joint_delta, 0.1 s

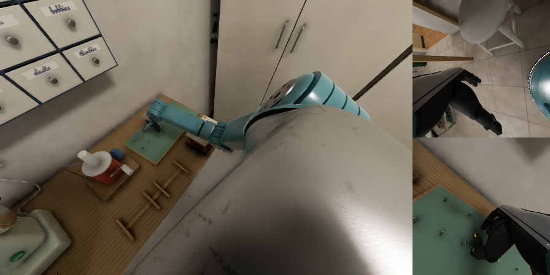R joints 30 17 -15 80 8 -64 22, 581 -276 782, 0 1 -100, 99 -15 0, 12, tips 17 28 106, 18 66 108, 6 43 74. L joints -17 36 -34 101 7 -83 80, 103 306 611, -63 -10 -77, -52 -69 51, 96, tips 15 12 123, 21 -106 124, 4 -106 125. Torso joints 320. Base. Camera 103 -59 1363, 31 -46 -83, -83 -56 0

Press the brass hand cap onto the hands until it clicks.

R496496498477495526500501t500500500i500501500m500501500 B500500500
